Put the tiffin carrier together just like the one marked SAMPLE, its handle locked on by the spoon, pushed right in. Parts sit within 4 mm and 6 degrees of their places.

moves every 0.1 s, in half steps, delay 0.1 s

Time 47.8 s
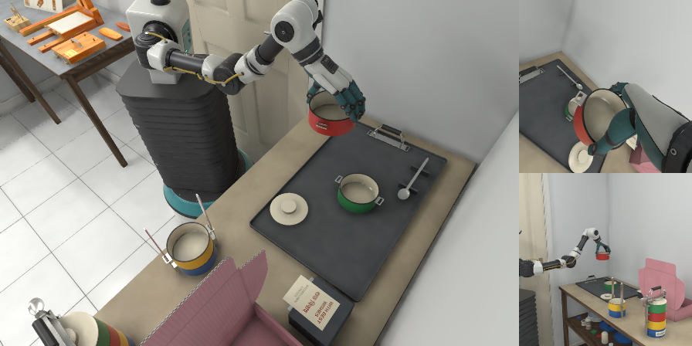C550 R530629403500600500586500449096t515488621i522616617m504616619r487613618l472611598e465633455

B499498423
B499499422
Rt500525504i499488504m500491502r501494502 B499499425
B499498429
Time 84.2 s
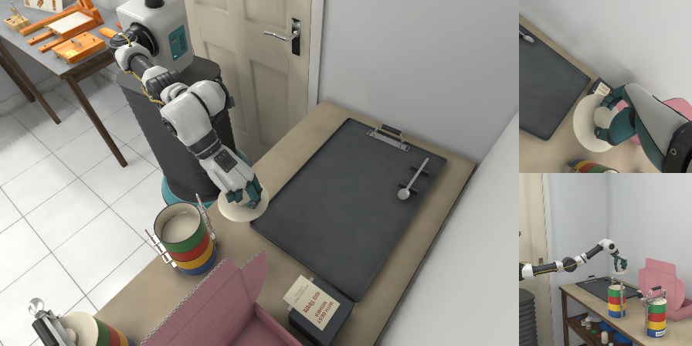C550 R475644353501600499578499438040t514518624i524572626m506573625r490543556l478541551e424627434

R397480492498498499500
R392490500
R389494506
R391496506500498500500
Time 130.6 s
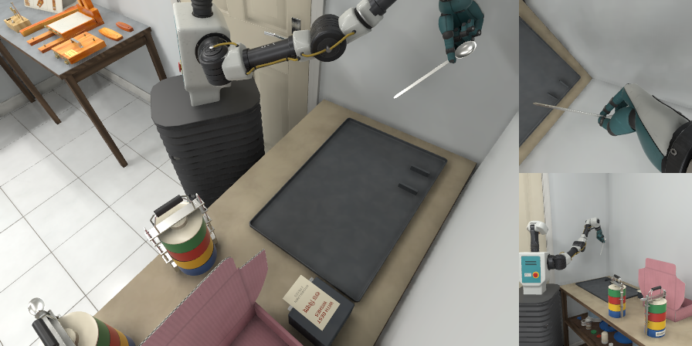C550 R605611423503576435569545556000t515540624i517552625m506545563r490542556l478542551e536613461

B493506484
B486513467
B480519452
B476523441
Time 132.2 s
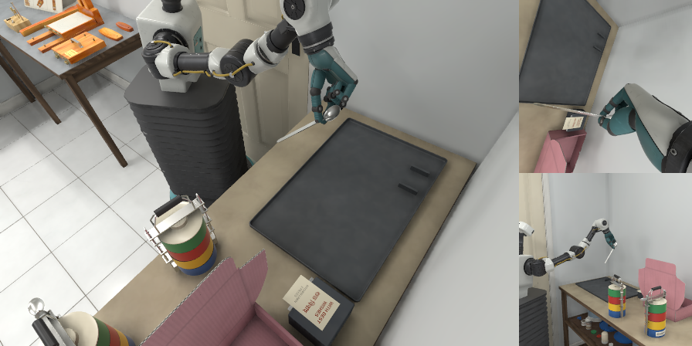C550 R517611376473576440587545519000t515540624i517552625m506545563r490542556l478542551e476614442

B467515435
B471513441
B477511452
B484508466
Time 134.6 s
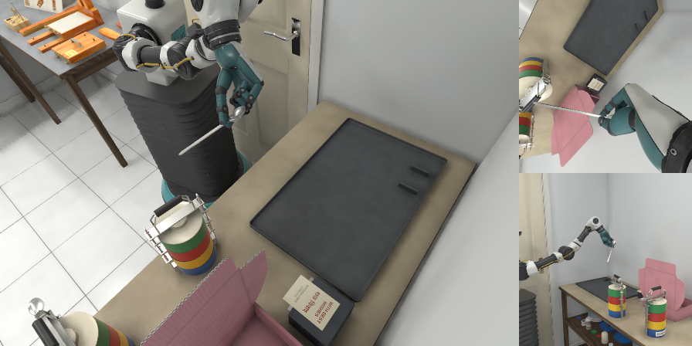C550 R476601368471548417569570516000t515540624i517552625m506545563r490542556l478542551e442611448

R517514520483472519500
R517520522485472520500
R516524524484472522500
R513530525484472522500
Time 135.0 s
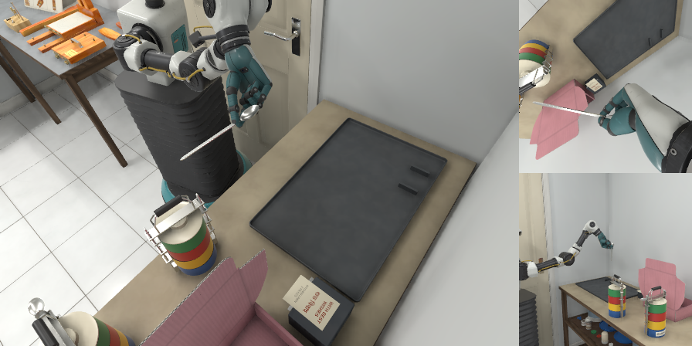C550 R480604371484534407554581520000t515540624i517552625m506545563r490542556l478542551e446622450

R513538527484472522500
R510544528486472522500
R507550531486474522500
R506556533484474522500
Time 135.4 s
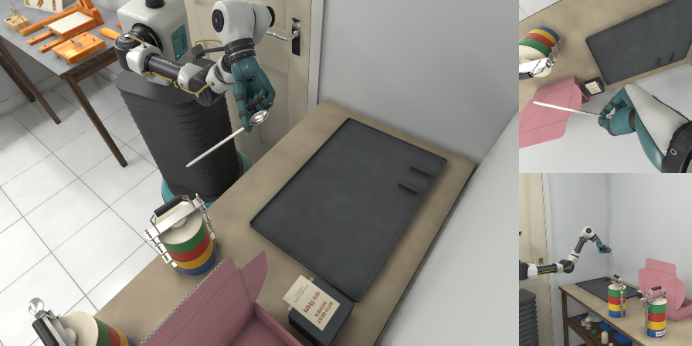C550 R484613376499522402536591520000t515540624i517552625m506545563r490542556l478542551e449637452

R503564534484474522500
R499572534486472522500
R496580535486474522500
R493590536486474522500
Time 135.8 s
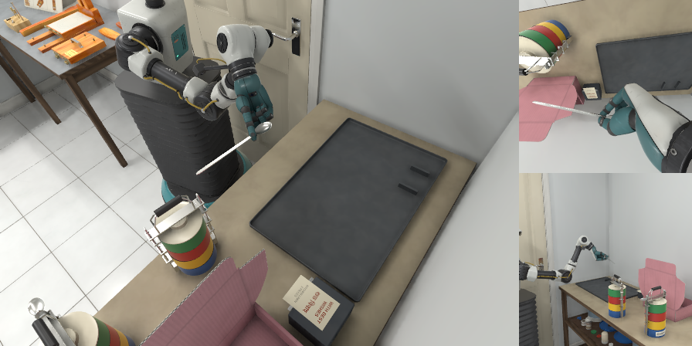C550 R485627383516513402518597516000t515540624i517552625m506545563r490542556l478542551e448656457

R491598537486476522500
R487598536487478521500
R486594533490480520500
R489572526492484514500
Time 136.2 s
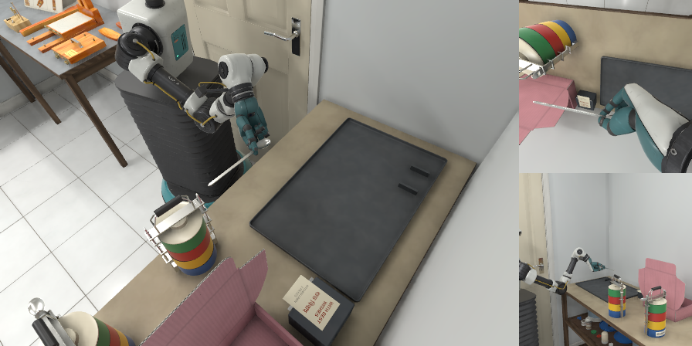C550 R484648390531507405501600508000t515540624i517552625m506545563r490542556l478542551e440678465

R493548517494490510500
R496524509498496506500
hold
hold
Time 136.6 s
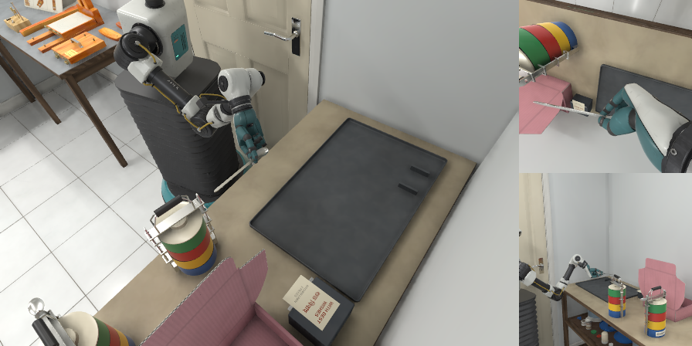C550 R483657393537506407494600504000t515540624i517552625m506545563r490542556l478542551e434688471

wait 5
R501496503
hold
hold
hold
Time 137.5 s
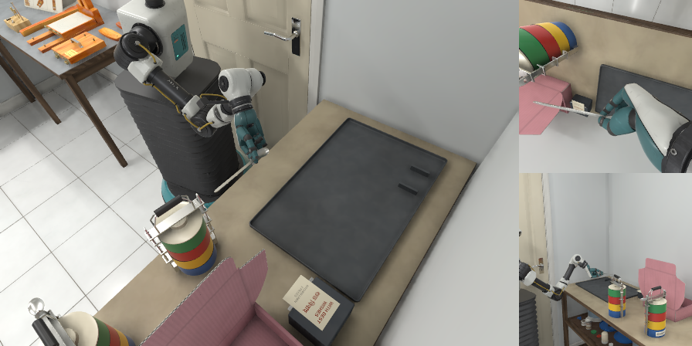C550 R483657393537506407494600504000t515540624i517552625m506545563r490542556l478542551e435688471

R497496501503504499500
R496494498505508498500
R495494496506510496500
R495494496506512496500
R494496498506512496500
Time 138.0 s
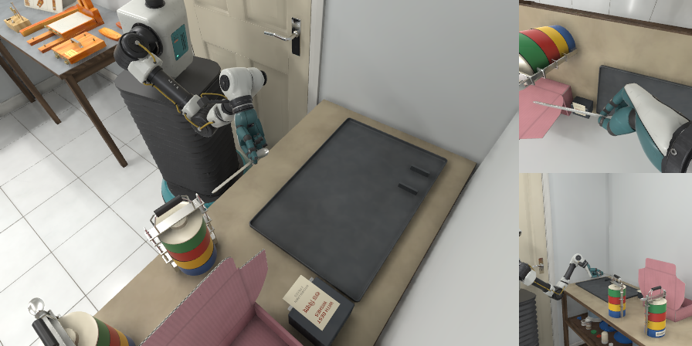C550 R482657392532509406496600508000t515540624i517552625m506545563r490542556l478542551e435687470

R496494498508512497500
R497496497508512497500
R497494497508512497500
R494496498506510496500
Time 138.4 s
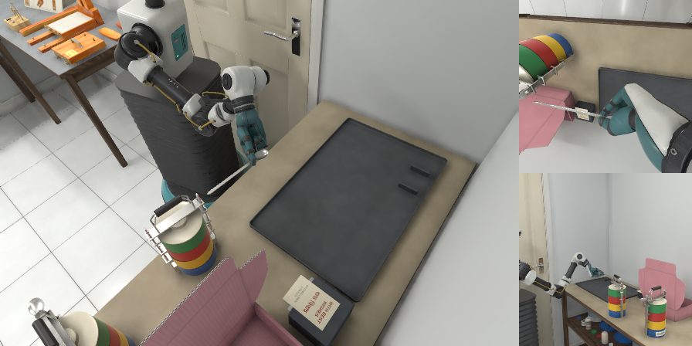C550 R481657391524513404499599513000t515540624i517552625m506545563r490542556l478542551e437684468

R496494498506510496500
hold
hold
hold
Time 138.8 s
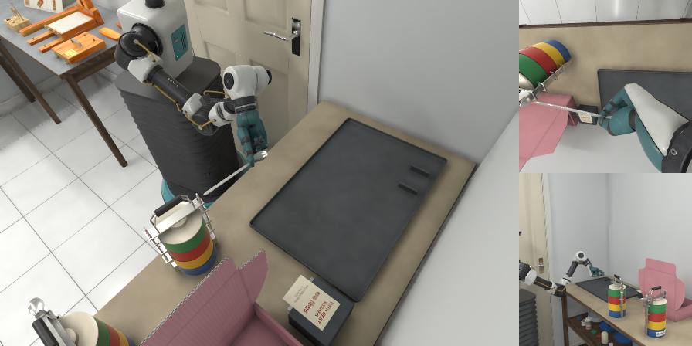C550 R481657390518517403502598517000t515540624i517552625m506545563r490542556l478542551e438682466

hold
hold
R492498499
R486498496
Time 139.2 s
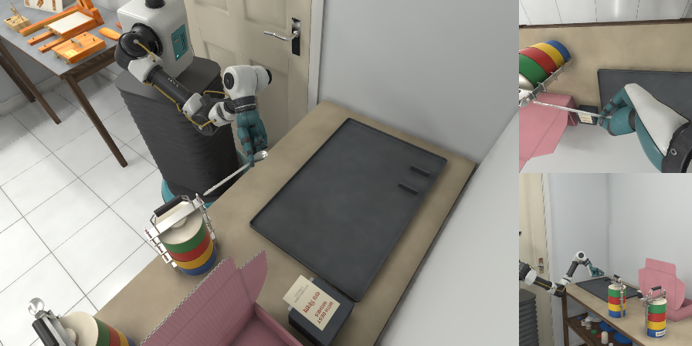C550 R481657390518517403502598517000t515540624i517552625m506545563r490542556l478542551e438682466

R484498496
R485496494
R486496492
R488496493
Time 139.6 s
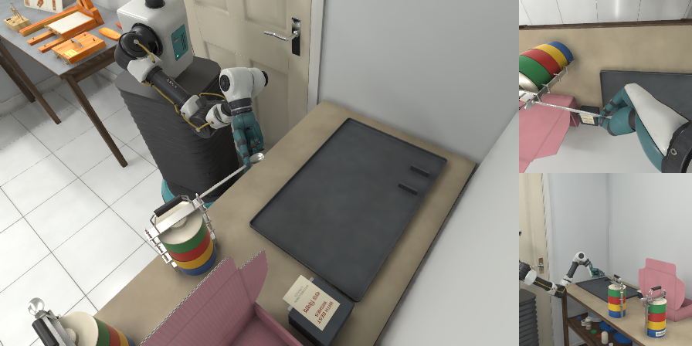C550 R478657388518517403502598517000t515540624i517552625m506545563r490542556l478542551e436683464

R493496497
hold
hold
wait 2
R492496494
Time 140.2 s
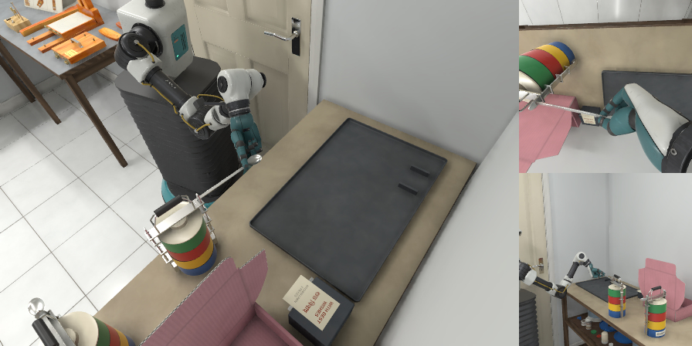C550 R477657387518517403502598517000t515540624i517552625m506545563r490542556l478542551e435683463

R482496486498502499500
R471496477
R464496472
R461496468
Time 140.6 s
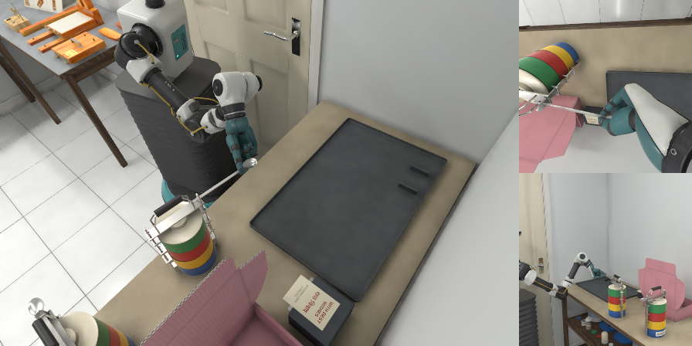C550 R472657383518516403503599517000t515540624i517552625m506545563r490542556l478542551e432684460

R459496468
R457494467
R457496469
R457496469
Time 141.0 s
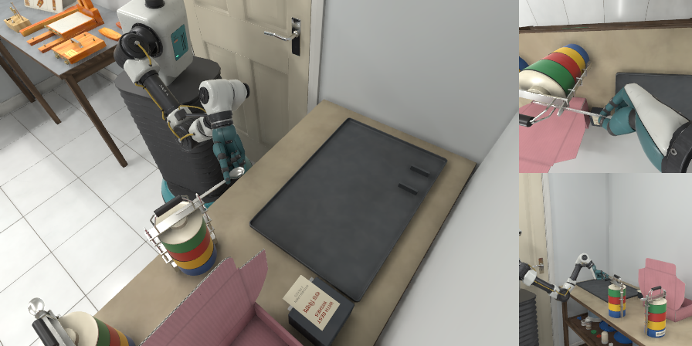C550 R464657376517516403503599517000t515540624i517552625m506545563r490542556l478542551e424685451

R459496468
R462494471
R469494476
R481496488t503510497i502488495r500501500
